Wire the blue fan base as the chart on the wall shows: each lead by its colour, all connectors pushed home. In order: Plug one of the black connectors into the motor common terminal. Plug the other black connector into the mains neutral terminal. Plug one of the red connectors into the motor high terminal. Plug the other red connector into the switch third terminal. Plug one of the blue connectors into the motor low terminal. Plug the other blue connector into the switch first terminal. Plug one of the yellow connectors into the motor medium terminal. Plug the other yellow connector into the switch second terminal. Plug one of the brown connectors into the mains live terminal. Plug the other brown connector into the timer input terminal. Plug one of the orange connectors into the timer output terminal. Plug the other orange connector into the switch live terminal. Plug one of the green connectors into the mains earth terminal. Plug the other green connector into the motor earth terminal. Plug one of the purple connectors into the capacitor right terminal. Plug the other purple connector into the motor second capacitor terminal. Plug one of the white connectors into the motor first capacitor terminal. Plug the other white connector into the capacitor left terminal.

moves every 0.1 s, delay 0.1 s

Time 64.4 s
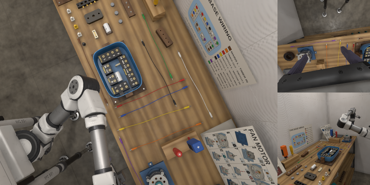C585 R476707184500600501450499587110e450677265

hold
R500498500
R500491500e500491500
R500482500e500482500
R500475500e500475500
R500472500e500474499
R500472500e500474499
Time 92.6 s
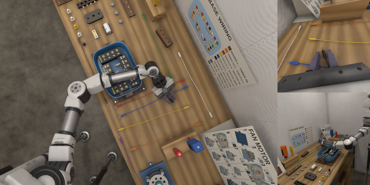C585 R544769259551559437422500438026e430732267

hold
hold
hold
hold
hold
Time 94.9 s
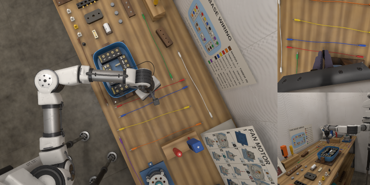C585 R512747266517597483425501434008e413690274

R470486507515498514500
R470486507515498514500
R470486507514499514500
R470486507514499514500
R469487507514499514500e500478494
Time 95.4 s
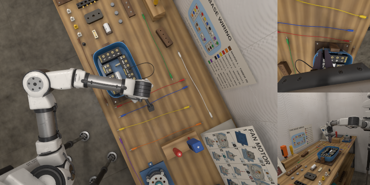C585 R497740269493599508427500432008e412672271

R469489507515498514500e501486496
R468491506515498514500e502487496
R469498506515498515500e505485495
R471505506514499514500e508486495
R479517505510499511500e512496499
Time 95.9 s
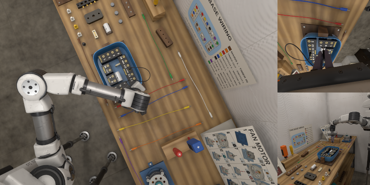C585 R481736272469589532429501430008e413663268

R489525503507499508500
R496525501
R499518500
R500509499
hold
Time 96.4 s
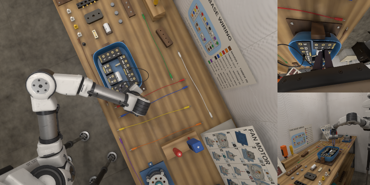C585 R477746274460583539429500429008e418665269

hold
hold
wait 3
R498501501
R496503502
R497505502
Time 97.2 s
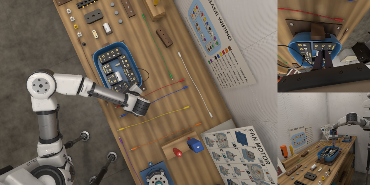C585 R476747274461583539429500429008e418666269

R499506501
R501508500
R500508500501500500500
R500505500
hold
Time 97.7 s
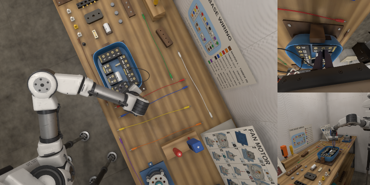C585 R476750274461583540429501429008e418668270

hold
R500508500
R500514501
R500516501
R499516501500500500500e503506502
R499514501
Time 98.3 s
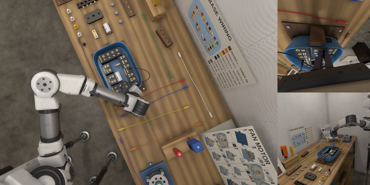C585 R476752274460582541429501429009e420670270

R499513501
R499506501
R499498501
R499497501
hold
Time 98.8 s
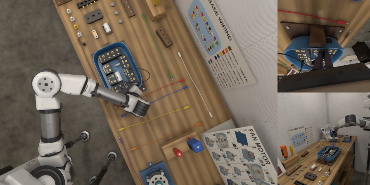C585 R476752274460582540429500429008e419669270

hold
R500499501501500500510
R500500501500500500508
hold
hold
hold
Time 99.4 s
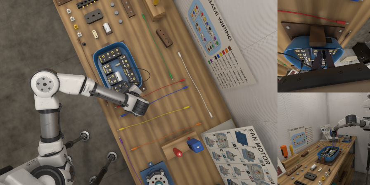C585 R476753274460583540429500429016e419669270

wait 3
R503495497
R506487494500499499500
R512474492497497496500e499488496
R516463492492495492500e490487495
R519454496489493489500e485486494
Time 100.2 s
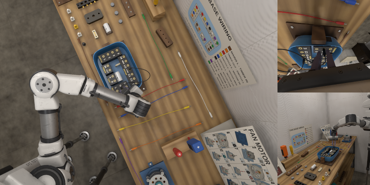C585 R478748272462584539430501428016e419667270

R520449500488492487516e482489495
R521447503488491486500e484491495
R521448504488491485500e487494496
R523451506489491485500e493495497
R528455507490491485500
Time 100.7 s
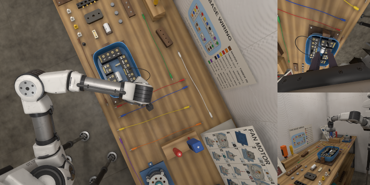C585 R490720272481597514442501418032e411661267

R538468510490491485500
R547484511490491484500
R551505512491492484500
R549519512492492484500
R546531512493491483500e512532510
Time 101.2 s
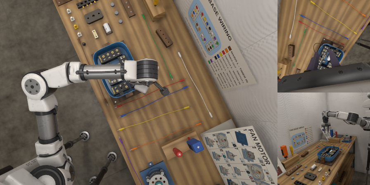C585 R508710276504600498454500411032e418666269

R543536511493491483500e507535509
R541540510494491482500e503537508
R540542510494491482500
R539542510494491482500
R539543509495491482500
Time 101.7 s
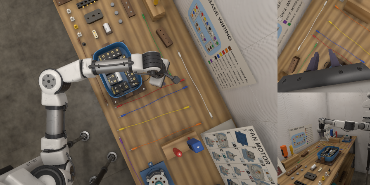C585 R532728282537592489470500405032e423688274

R538543509496491482500
R537544508497491482500e502544499
R535545508497491481500e502544497
R532547506497491482500
R524545504498492484500
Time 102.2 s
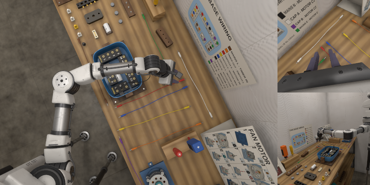C585 R548747287562577489483500401032e424705274

R516540501499494487500
R508530499
R504521498
R502510499501499499500
hold
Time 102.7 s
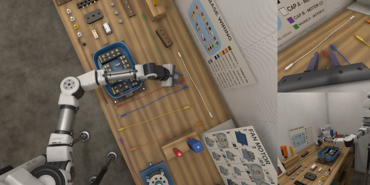C585 R556764288576565493491500400032e425722271

hold
hold
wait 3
R503505500
R506510500e508502499
R507513499499500500500e509503499
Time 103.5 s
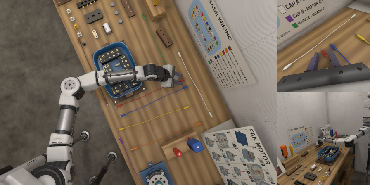C585 R557766288576564495492501400032e426724270

R505511499
R503508500
R502505500
hold
hold
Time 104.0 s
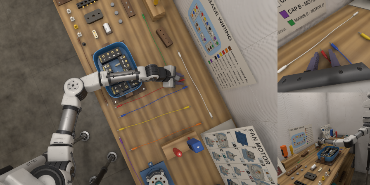C585 R559769288577564494492500400032e427725270

hold
R501503499500501501467
hold
hold
R501503500499500500500
R501503499
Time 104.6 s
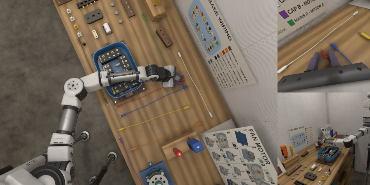C585 R559769288576565494492500400024e428725270

hold
hold
hold
hold
hold
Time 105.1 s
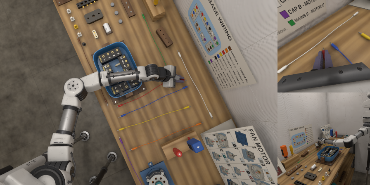C585 R559769288577564494492500400008e428725270

hold
hold
R500494499
R501484499
R501468500500501499500
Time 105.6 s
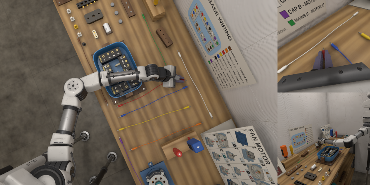C585 R559769288576564494492500400008e428725270

R501458499500502498500e497482505
R501450500500504496500e497482505
R502447499499506494500e498485504
R502445499498507493500e500489503
R502444499498507493500e501490502
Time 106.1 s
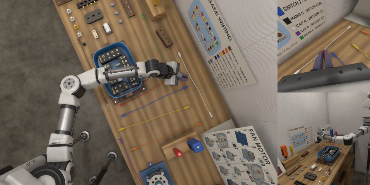C585 R560746287579560488486500401008e427716272

R502444498499507493500e503489502
R502445498499506494500e503486502
R502445499499504496500e506480503
R502445499499503497500e507477503
R502445498499502498500e507475502
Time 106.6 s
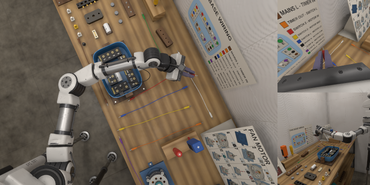C585 R561718287583552479476500403008e429708274

R502445498499502498500e509472502
R502444498
R502445498500502499500
R502444498500502500500
R501445497500504500500e515468496
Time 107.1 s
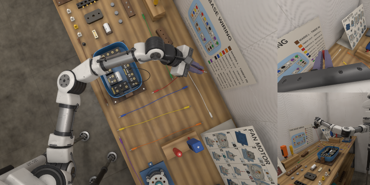C585 R561693285583550477473499404008e433696274

R502445495500506500500
R502446493500508500500
R502448488501509501500
R502449483501511502500
R501456472502512503500
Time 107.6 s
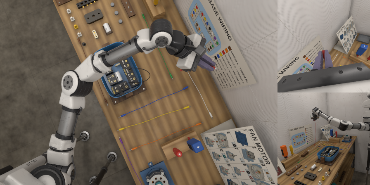C585 R562663282579551466461500408008e447677269

R501468462502512505500e522470485
R499491456504511507500e509481491
R496512457506510509500
R491534471508509511500
R488545487509508513500
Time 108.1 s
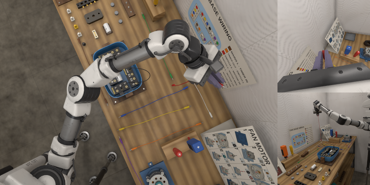C585 R561656263565562457444500417008e451670265

R484550501510508514500
R481547509511509514500e501503502
R478540515511510514500e499499499
R475534517511511513500e500497499
R473529518512512512500e500499500
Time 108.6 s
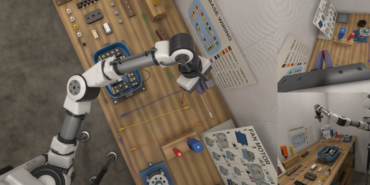C585 R552679265542582461432500426008e451672266

R472526519512513510500e496497501
R472523520512514510500
R471521520512514509500
R471518520512514508500
R471517520512514508500
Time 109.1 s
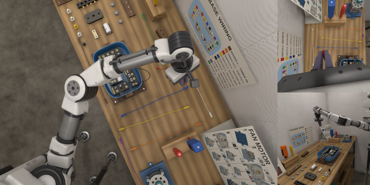C585 R540690274520593471419500442008e449671266

R471516520513514507500
R471516520513514506500
R470515521513514505500e478496505
R470514521513514505500
R471513521514514504500
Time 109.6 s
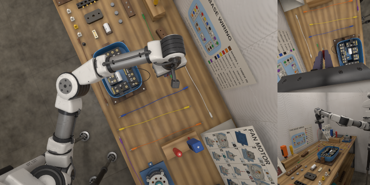C585 R525698284504599489407500463008e441671269

R471514521515514504500
R470515521515514503500
R469515521514514502500e464499503
R469514522514513502500
R468514523515513501500
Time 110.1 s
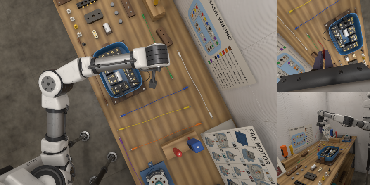C585 R510706295499599514401500488008e425671271

R467516523516513500500
R466516524516512499500e452506496
R464517525516512499500
R464520526516511499500
R465528525517510498500
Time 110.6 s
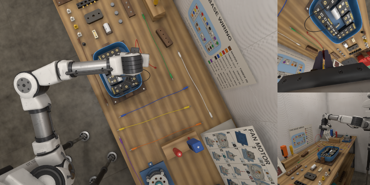C585 R491715307505591542401500512008e398675269

R468535523517509497500e451523488
R476543516514508497500e460525489
R484547510510506497500e472528492
R492547505506503498500e486528497
R496542502e493523499
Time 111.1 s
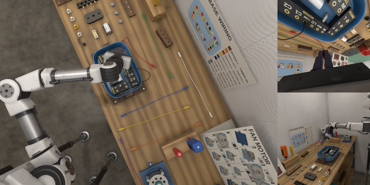C585 R479732315515579559403500525008e382685265

R500531500
R500521500500500501500
R500509500
hold
R500500500
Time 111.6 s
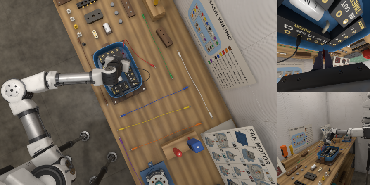C585 R478746316516578561403500526008e381693265

hold
hold
hold
hold
hold
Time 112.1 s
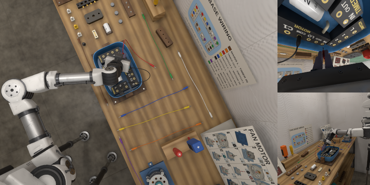C585 R478746316516578561403500526008e381693265

hold
hold
hold
hold
R500503498
